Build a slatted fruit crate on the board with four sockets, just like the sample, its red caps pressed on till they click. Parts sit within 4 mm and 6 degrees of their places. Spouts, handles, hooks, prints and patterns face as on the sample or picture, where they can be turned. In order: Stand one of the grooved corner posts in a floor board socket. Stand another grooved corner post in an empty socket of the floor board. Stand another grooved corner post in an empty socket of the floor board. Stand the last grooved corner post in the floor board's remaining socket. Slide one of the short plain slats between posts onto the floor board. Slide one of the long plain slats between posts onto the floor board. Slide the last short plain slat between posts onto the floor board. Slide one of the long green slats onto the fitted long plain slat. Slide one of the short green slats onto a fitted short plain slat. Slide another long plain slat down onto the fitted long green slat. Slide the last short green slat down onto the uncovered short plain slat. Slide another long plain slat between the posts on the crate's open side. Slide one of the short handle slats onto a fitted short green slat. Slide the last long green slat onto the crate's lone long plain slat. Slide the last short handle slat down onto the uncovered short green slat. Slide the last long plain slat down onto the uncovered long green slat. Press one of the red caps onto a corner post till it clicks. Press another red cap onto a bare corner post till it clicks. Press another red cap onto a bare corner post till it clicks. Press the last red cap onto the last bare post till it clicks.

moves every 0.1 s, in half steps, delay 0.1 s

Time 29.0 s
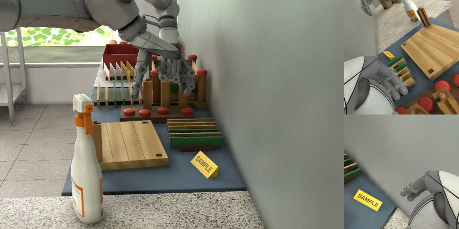C519 R497576502500600500596500528104t509490633i526612635m507613635r489543572e412517430 L497597635500600497487503599040t514478634i525421635m507421635r489457571e425512695

hold
hold
L498514502
L498528502
L496540501
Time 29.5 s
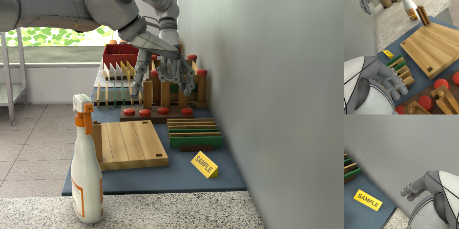C519 R497576502500600500596500528104t509490633i526612635m507613635r489543572e412517430 L498600636500600498487502599040t514478634i525421635m507421635r489457571e425514694

L498542502
L498540500
L496532501t500498500i500502500m500501500
L496520501t501495500i500505500m500505500
L496510501t501492500i500508500m500508500
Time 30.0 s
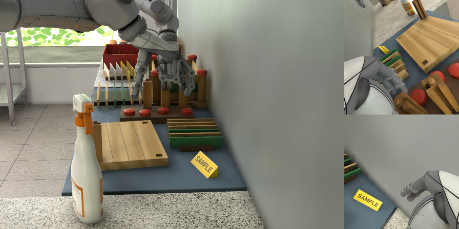C519 R497576502500600500596500528104t509490633i526612635m507613635r489543572e412517430 L498609636500600497487503599038t514477634i525422635m507422635r489457571e425519691

L498504500t502490500i500510500m500510500
Lt500499500i500501500m500501500
Lt501489497i499505498m500504498r500500499
Lt503472490i498512496m499511495r500500497
Lt505459481i497521492m499519491r500500497
